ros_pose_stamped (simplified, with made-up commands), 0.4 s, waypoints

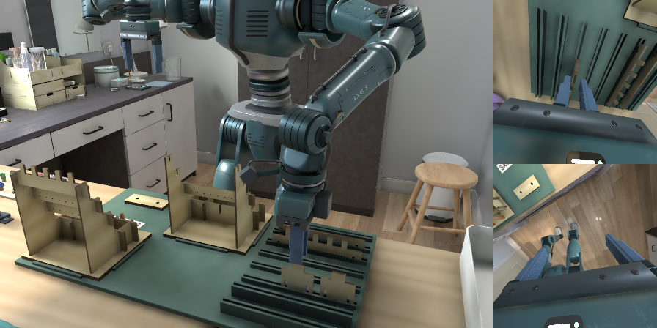R 298 -199 312, 1 0 -100, 0 -100 0, 110. L 525 438 95, 0 0 -100, -97 -26 0, 17. Base. Camera 1035 727 487, -73 -57 -38, -61 79 -1
right_pose: {position: {x: 0.2982, y: -0.1985, z: 0.3116}, orientation: {x: 1.000, y: 0.000, z: 0.003, w: 0.001}}
right_gripper: {position: 0.1100}
left_pose: {position: {x: 0.5252, y: 0.4383, z: 0.0955}, orientation: {x: -0.793, y: 0.609, z: -0.003, w: 0.000}}
left_gripper: {position: 0.0172}
base: {forward: 0.0000, left: 0.0000, turn_left: 0.000}

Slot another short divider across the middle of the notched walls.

right_pose: {position: {x: 0.2984, y: -0.1986, z: 0.3118}, orientation: {x: 1.000, y: 0.000, z: 0.003, w: 0.001}}
left_pose: {position: {x: 0.5256, y: 0.4363, z: 0.0605}, orientation: {x: -0.791, y: 0.612, z: -0.002, w: 0.000}}
base: {forward: -0.0001, left: -0.0001, turn_left: 0.000}
